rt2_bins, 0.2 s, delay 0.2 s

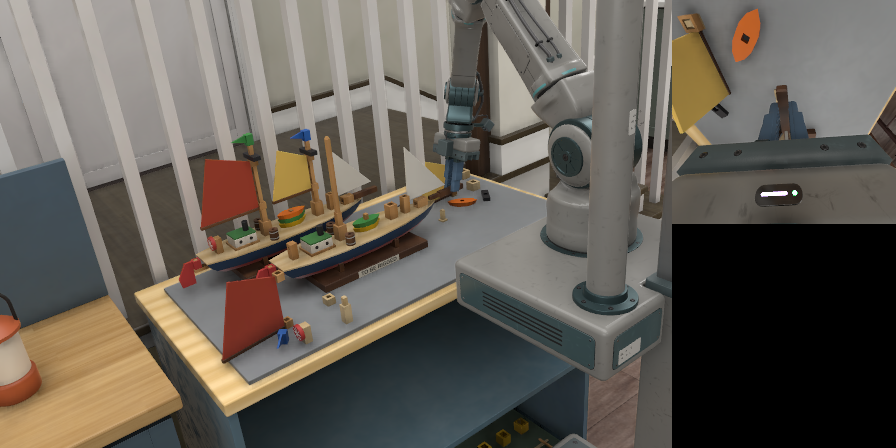R 522 -103 98, 1 21 -98, -100 1 0, 12. Base. Camera -566 868 703, 78 -46 -42, -55 -82 -13

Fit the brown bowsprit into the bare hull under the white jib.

0 128 134 128 128 122 129 255 128 128 128
